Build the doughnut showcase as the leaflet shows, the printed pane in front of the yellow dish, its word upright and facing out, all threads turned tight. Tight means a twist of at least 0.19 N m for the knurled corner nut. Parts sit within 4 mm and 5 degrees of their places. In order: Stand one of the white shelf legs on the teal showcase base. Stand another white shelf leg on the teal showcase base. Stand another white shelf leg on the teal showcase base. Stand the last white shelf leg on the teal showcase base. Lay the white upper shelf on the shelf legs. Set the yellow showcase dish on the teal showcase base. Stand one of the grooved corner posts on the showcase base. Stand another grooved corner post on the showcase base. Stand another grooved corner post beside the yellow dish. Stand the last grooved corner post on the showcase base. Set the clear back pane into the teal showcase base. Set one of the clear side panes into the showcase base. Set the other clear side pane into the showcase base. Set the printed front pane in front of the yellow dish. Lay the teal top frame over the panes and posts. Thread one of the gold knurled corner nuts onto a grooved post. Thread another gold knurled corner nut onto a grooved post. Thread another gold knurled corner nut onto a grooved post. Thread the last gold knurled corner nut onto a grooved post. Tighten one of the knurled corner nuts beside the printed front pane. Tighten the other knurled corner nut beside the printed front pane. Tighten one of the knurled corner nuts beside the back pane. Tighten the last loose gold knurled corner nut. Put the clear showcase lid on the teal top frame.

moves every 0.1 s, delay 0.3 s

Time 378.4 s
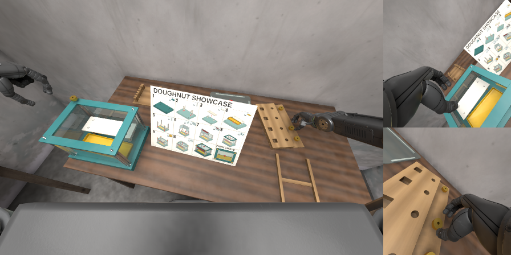C559 R633654349500600500519500598034t513516605i520562605m505563605r492534556l482533550e621561271 L398569317499600501458501409034t513484605i520438605m505437605r492466556l481466549e371542226 E500558

R499518500e494517504
R500517499
R501512499
hold
hold
hold
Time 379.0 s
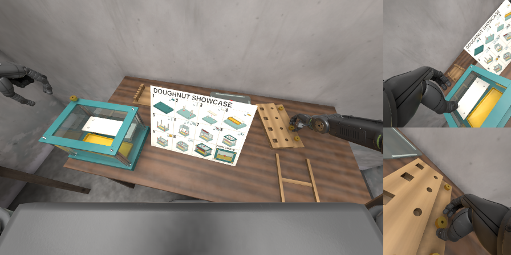C559 R633659349500600500519500598034t513516605i520562605m505563605r492534556l482533550e619565272 L398569317500600501458501409034t513484605i520438605m505437605r492466556l481466549e371542226 E500558

hold
Rt500505500i500495500m500496500
hold
Rt500505500i500494500m500496500
R499499499501500500500t500505500i500494500m500496500
Rt500504500i500494500m500496500
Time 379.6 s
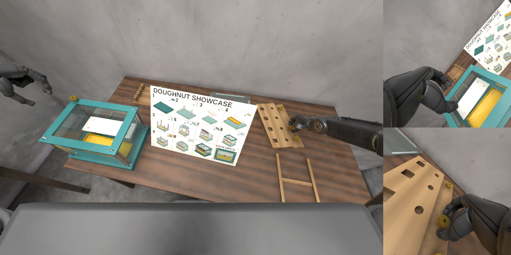C559 R633661349500600500519500598032t513517605i520562606m505562605r492534556l482533550e618567272 L398569317500600501458501409034t513484605i520438605m505437605r492466556l481466549e371542226 E500558

Rt500499500i500498500m500496501
Ri500500499m500496500
Rm500495500
Rt500501500
Rt500508499i499496500m500498499r500500499
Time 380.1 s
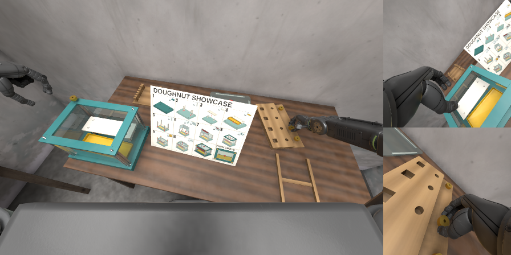C559 R633661349500600501519499598021t513522605i520555606m505556605r492534556l482533550e619567272 L398569317500600501458501409034t513484605i520438605m505437605r492466556l481466549e371542226 E500558

Rt501514497i499493499m500496498r500500498l501500498
Rt501518495i499491498m500494497r500500497
R500494499t501514496i499493498m500494497
R501485499t500511497i499495498m500495498r500500498l501500498
R501471499500499500500r500500498
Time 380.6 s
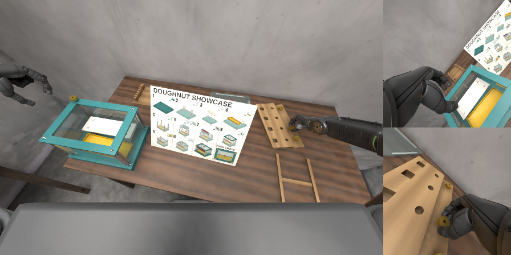C559 R633661349500600501519499598020t513521605i520554605m505553605r492534555l482533550e619567272 L398569317500600501458501409034t513484605i520438605m505437605r492466556l481466549e371542226 E500558

R500456499500496500500r500500498l500500498
R496445499500494500500r500500498l500500498
R490440501500492500500t501512497i499494499r500500498
R477443505500492500500t501513496i499493498m500494497r500500498l500500498
R461452511500491501500t501515496i499492498m500493497r500500498
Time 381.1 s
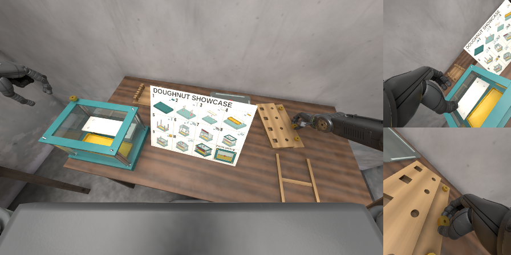C559 R633655349500600500519500598019t513522604i520553605m505554605r492533552l483533547e621562269 L398569317499600501458501409034t513484605i520438605m505437605r492466556l481466549e371542226 E500558

R448462515499491501500r500501498l500501499
R440469517499491501500l500501499e497490510
R437472517500492500500e495492515
R437473515500492500500e494492517
R436474513500492500500r499501499l500501499e492495520
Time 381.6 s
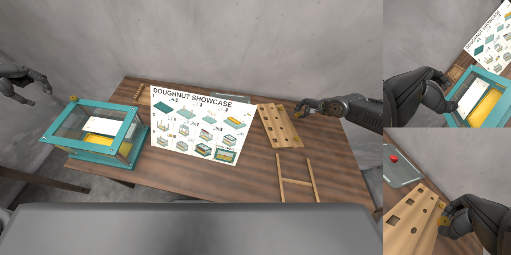C559 R623633352500600500507500600018t513522604i520553605m505553605r492533549l482533544e625555262 L398569317499600501458501409034t513484605i520438605m505437605r492466556l481466549e371542226 E500558

R436475512500491500500e491495521
R435476512500491500500e489494524
R435477511500491501500e487494526
R435477510500492501500e485493528
R435477508500492501500
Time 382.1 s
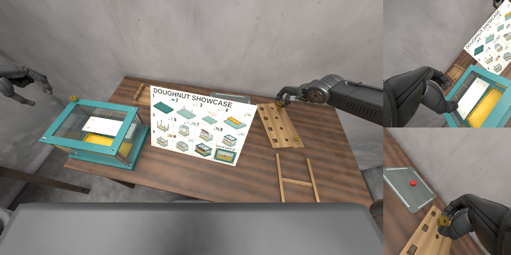C559 R600623358500600500496500600018t512522604i520553605m506553605r492535548l482534543e623552269 L398569317499600501458501409034t513484605i520438605m505437605r492466556l481466549e371542226 E500558

R435477506500492500500
R434477505500491500500
R434478504500491500500
R434479503500491501500e474491531
R434479502500492501500t502513497i499493498m499494498r500501499e471491532
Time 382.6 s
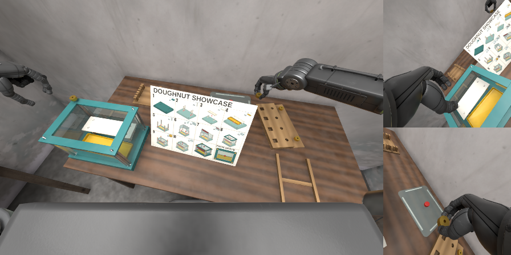C559 R571613363500600500483500599018t512522604i520553605m506553605r491535547l482535543e617549280 L398569317499600501458501409034t513484605i520438605m505437605r492466556l481466549e371542226 E500558

R434479500500492501500t502512497i499494498m499495498e470489530
R434479499500492500500t502510497i499495498e467491530
R433479497501491500500t501511497i499494498r500501500e463490530
R434479496501491500500t501510497e462491528
R434480495500491500500m500496499e460489526
